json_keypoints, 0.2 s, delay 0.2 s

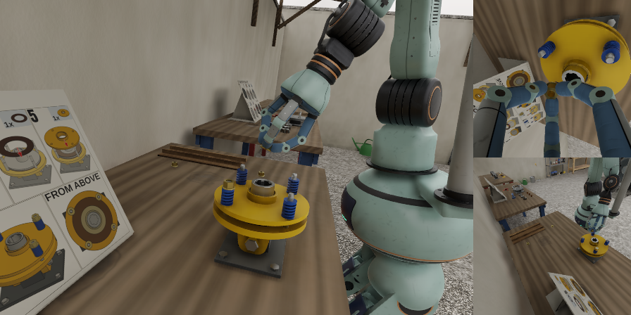R 282 281 1027, 46 18 -87, -73 63 -26, 13, tips 0 -16 145, 12 7 143, -12 7 144. Base. Camera 230 812 1145, 20 -94 -28, -97 -24 11
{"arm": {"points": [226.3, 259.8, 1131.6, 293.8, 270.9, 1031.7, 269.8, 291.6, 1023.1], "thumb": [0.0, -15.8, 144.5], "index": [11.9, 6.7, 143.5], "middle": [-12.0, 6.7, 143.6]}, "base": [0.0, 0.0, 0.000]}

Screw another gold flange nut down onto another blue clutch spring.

{"arm": {"points": [195.8, 244.8, 1140.0, 248.3, 258.0, 1032.4, 229.8, 261.3, 1025.6], "thumb": [0.0, -10.9, 141.9], "index": [4.8, 2.7, 139.8], "middle": [-5.4, 3.2, 139.6]}}
